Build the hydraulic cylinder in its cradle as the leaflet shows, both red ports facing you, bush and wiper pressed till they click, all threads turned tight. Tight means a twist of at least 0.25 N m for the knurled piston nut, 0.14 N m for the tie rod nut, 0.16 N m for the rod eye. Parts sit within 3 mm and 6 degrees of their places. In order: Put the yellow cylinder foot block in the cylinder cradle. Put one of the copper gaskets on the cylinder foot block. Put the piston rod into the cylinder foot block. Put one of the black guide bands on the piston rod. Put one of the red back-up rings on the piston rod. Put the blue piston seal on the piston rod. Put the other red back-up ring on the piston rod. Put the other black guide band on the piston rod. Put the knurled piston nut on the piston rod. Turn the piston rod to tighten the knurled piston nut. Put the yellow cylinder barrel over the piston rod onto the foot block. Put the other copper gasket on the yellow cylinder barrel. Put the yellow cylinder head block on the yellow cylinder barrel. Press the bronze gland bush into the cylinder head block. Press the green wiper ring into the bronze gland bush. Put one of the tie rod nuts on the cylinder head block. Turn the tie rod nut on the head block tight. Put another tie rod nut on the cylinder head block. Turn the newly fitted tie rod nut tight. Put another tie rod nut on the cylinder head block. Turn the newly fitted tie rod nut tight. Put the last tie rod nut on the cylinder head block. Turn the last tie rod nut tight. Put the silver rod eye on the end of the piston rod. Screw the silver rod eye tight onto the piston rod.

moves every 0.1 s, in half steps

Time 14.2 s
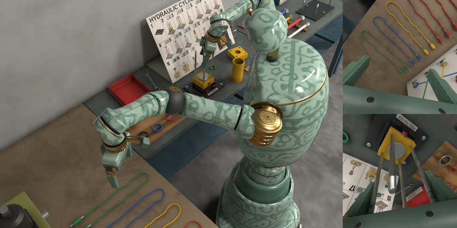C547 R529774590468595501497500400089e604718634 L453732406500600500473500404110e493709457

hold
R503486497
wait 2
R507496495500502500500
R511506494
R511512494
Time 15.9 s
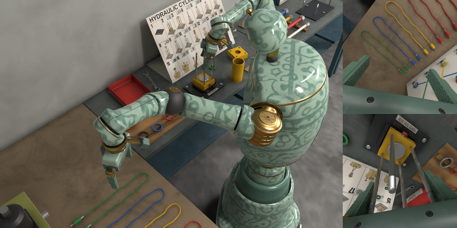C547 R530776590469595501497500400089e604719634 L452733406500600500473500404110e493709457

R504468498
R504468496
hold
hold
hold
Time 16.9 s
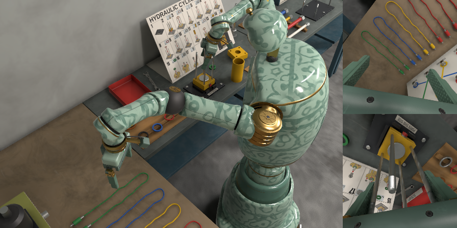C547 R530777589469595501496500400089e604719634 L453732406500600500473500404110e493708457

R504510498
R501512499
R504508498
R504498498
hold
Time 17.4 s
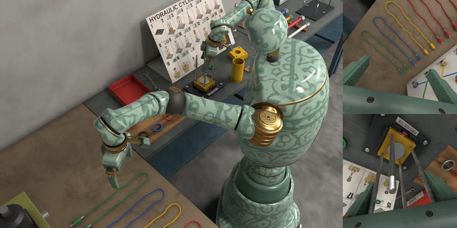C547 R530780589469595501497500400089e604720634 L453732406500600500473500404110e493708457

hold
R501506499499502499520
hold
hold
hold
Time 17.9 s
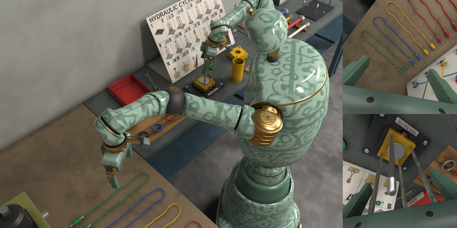C547 R530781589470595501496500400109e603720634 L453732406500600500473500404110e493709457

R503496500
R503474500
R499448499
R487420496e487466496
R470408491499504499500e463448493
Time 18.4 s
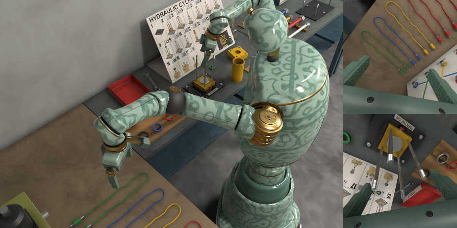C547 R528768589469595501495499400109e603717634 L453732406500600500473500404110e494709457

R434438486494520495500e422438488
R401482477488540492470e383442476
R391518465485556489500
R399540456483564489500
R414560448484566488500
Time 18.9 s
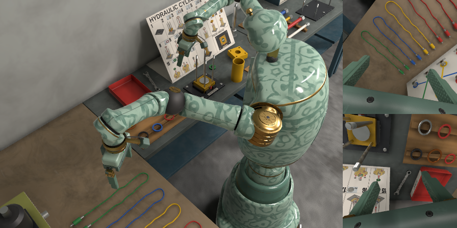C547 R503769580479598501452491413079e574705627 L453732406500600500473500404110e493709457

R424576444485568489500
R430582441488568489500
R430584441490566488500
R430582441491566489500
R432582440494566489500
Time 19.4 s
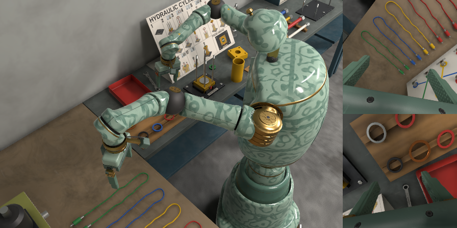C547 R483790564492600501409493459079e545716610 L453732406500600500473500404110e493709457

R434582442494566489500
R438578446495562490500
R452562458498550493500
R468544473500534494500
R485524486500518497500
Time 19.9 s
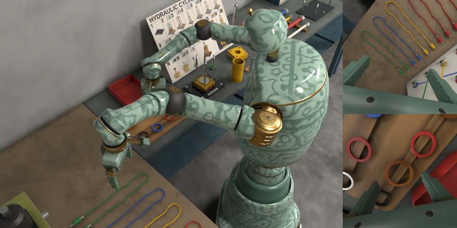C547 R470806553501600500400501503079e530730590 L453732406500600500473500404110e493709457

hold
hold
R501500501
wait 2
R500500503
R500502503
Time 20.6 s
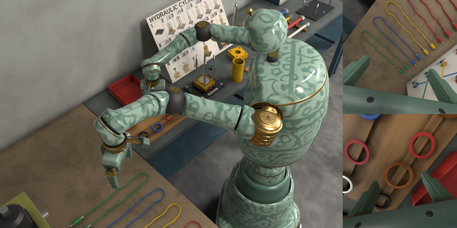C547 R470807553500600500400500504079e530731589 L453732406500600500473500404110e493709457

hold
R500500500
hold
hold
R504518501501500501500
R509536502
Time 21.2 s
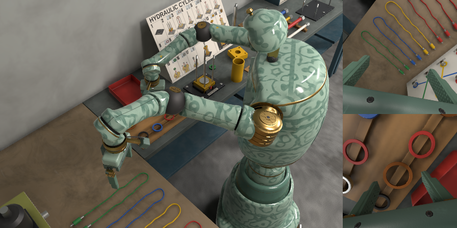C547 R470808553500600500400500504079e530732589 L453732406500600500473500404110e493709457

R507536501
R503524500
R503512500
hold
hold
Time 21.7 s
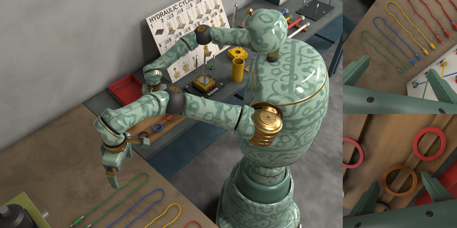C547 R471814553500600501400500504079e530735589 L453732406500600500473500404110e493709457

R500498500501500501479
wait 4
R501498499500500500494
hold
hold
hold
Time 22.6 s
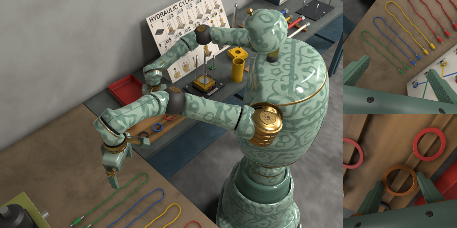C547 R471814553499600501400499504063e530735589 L453732406500600500473500404110e493709457

R503472503
R509444505500498500500
R535424521500492500500
R562416536500486500500
R578414545499476499500
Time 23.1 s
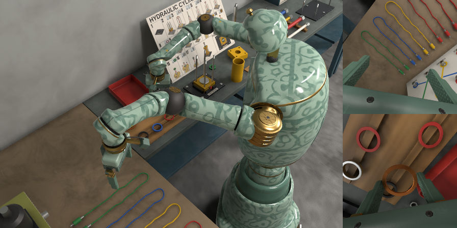C547 R478800558498600501400498498063e535725599 L453732406500600500473500404110e493709457

R584416548500468497500e564430572
R585416546500466497500e569436567
R585414546500464497500e576444562
R586416549500464497500e583448557
R586416549501464499500
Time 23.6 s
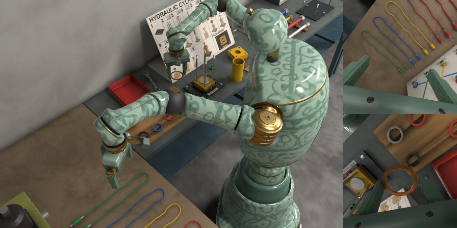C547 R500777571499600500406499467063e555709617 L453732406500600500473500404110e494708457

R590424550501464499500
R593436553500464497500
R600458557500464497500
R600480557501466499500
R583494546501474499500
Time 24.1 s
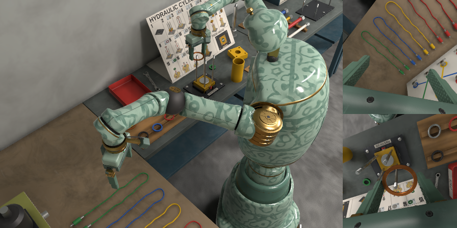C547 R525762585498600500421499438063e583705630 L453732406500600500473500404110e493708457

R558498532500482497500
R529500516
hold
hold
hold
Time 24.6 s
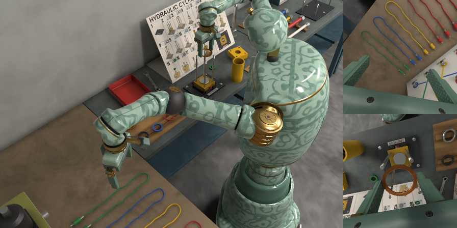C547 R533762589500600500426500432063e592708632 L453732406500600500473500404110e493708457

R500520500501498501500
R499546501503498500500
R499572501
R499584501
R500576500
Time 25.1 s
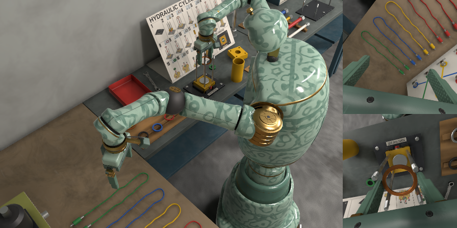C547 R532777590500600501427501431063e590713632 L453732406500600500473500404110e494709457

R501556499
R501530499
Re500496500 Le499500499
hold
hold
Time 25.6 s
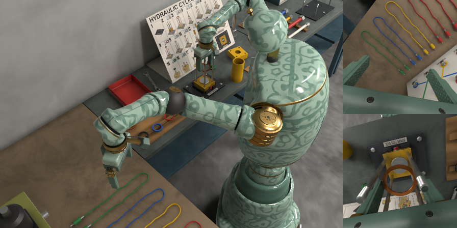C547 R532785589500600501427501431063e589715633 L453732406500600500473500404110e493709457

R503512500
R503526500
R501532501
R501530501
R501524499
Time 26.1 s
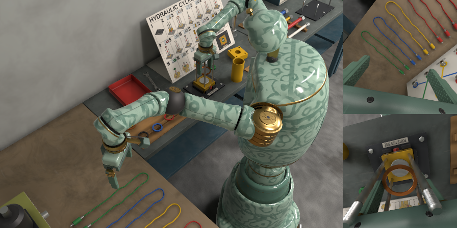C547 R533791590500600501427501431063e588717633 L453732406500600500473500404110e493709457

R500516500
R500508500
hold
hold
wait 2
R503516500
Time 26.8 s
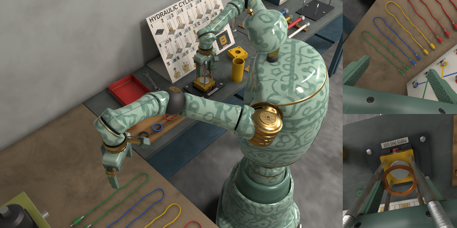C547 R533793590500600501427501431063e587718633 L453732406500600500473500404110e493709457

R503534500
R500544500
R500544500
R500534500
R500522500
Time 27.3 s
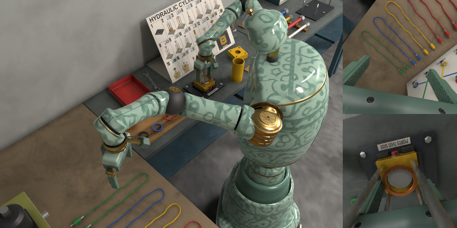C547 R533804590500600501427501431063e584722632 L453732406500600500473500404110e493709457

R501512499
R501506499
R500502500500500503500
hold
R501500499500500500500
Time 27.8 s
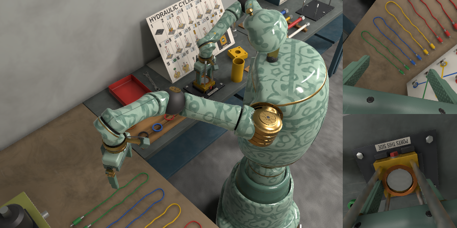C547 R533806590499600501427500431063e584723632 L453732406500600500473500404110e493709457

R501502499499500499500
hold
R500500503501500501500
R501500501
R501502499499500499500
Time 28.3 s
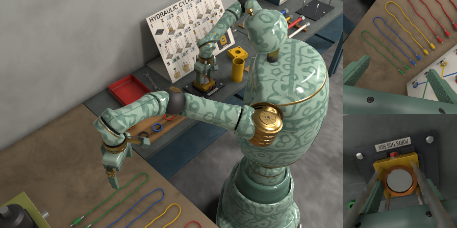C547 R533806589499600501427500431063e584723632 L453732406500600500473500404110e493709457

R500502500500500497500
R500502500501500501500
R500502500
R500502500500500500500
R500504500
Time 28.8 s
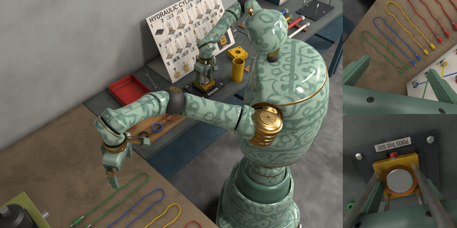C547 R533807590499600501427500431063e584723632 L453732406500600500473500404110e493709457

R500504500
hold
hold
R500502500500500500510
R500502500500500500508
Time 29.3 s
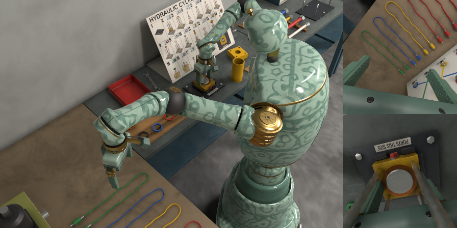C547 R533808589499600501427500431072e584724632 L453732406500600500473500404110e493709457

hold
hold
R503488500e503490500
R503464500e510482501
R503436500e516474501
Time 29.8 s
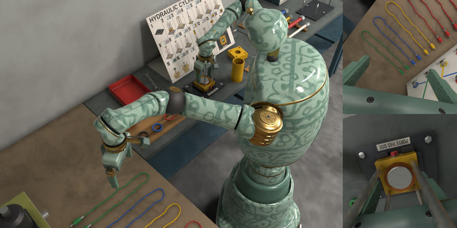C547 R533803590499600501427500431071e585721632 L453732406500600500473500404110e494708457

R501410499
R501394499
R501390499
R503390500
R501392499
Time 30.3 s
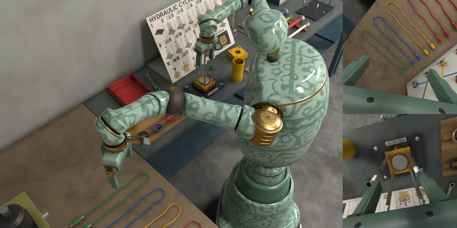C547 R533774590499600501427500432071e591713633 L453732406500600500473500404110e493709457

R501406499
R501428499e505466494
R500456511494504500481e515484498
R497484535487512502500e533516506
R500504565479522508500
